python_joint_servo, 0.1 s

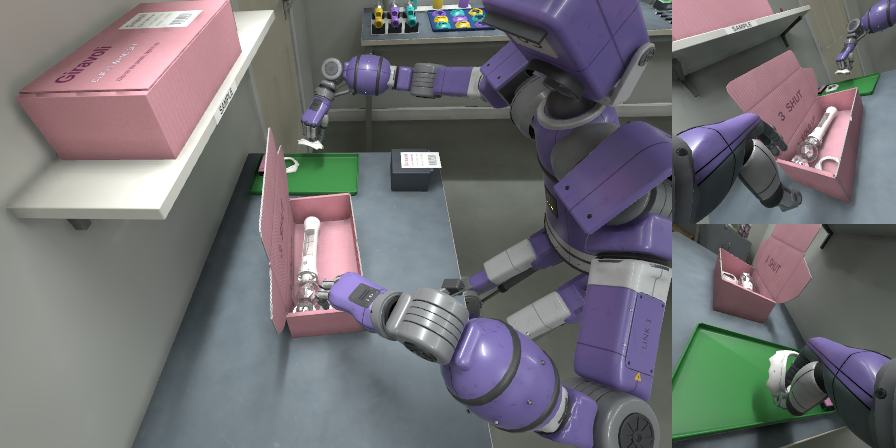R joints 75 60 -29 57 103 -76 -69, 554 -449 876, 9 10 -99, 64 76 13, 0, tips 15 37 124, 16 53 125, 6 44 67, -10 42 59. L joints 57 52 -5 113 82 -76 -12, 505 225 985, 13 -24 -96, -70 66 -26, 60, tips 14 -9 124, 21 -84 125, 4 -84 125, -13 -85 122. Torso joints 388. Base. Camera 523 555 1552, 0 -69 -73, -100 7 -6
right.servo_j([1.303, 1.046, -0.513, 0.992, 1.798, -1.328, -1.210])
right.gripper.move(0.000)
right.move_thumb(0.015, 0.037, 0.124)
right.move_index(0.016, 0.053, 0.125)
right.move_middle(0.006, 0.044, 0.067)
right.move_ring(-0.010, 0.042, 0.059)
left.servo_j([0.989, 0.902, -0.092, 1.978, 1.436, -1.323, -0.216])
left.gripper.move(0.060)
left.move_thumb(0.014, -0.009, 0.124)
left.move_index(0.021, -0.084, 0.125)
left.move_middle(0.004, -0.084, 0.125)
left.move_ring(-0.013, -0.085, 0.122)
torso.move(0.388)
base.move(0.000, 0.000, 0.000)

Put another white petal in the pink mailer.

right.servo_j([1.310, 1.048, -0.513, 0.998, 1.800, -1.345, -1.214])
right.move_thumb(0.016, 0.039, 0.122)
right.move_index(0.017, 0.051, 0.124)
left.move_thumb(0.015, -0.009, 0.124)
left.move_index(0.021, -0.083, 0.125)
left.move_ring(-0.013, -0.084, 0.122)
